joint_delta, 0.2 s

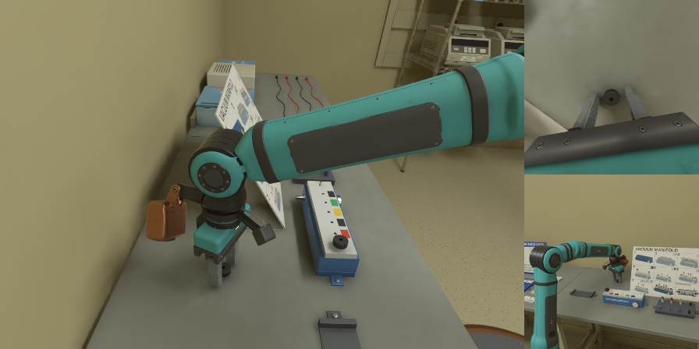R joints 26 12 101 0 67 13, 685 -300 15, 0 0 -100, 63 78 0, 46. Base. Camera 745 104 468, -24 -82 -52, -97 25 6

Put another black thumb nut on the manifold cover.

R500499501498498501463 B500500500
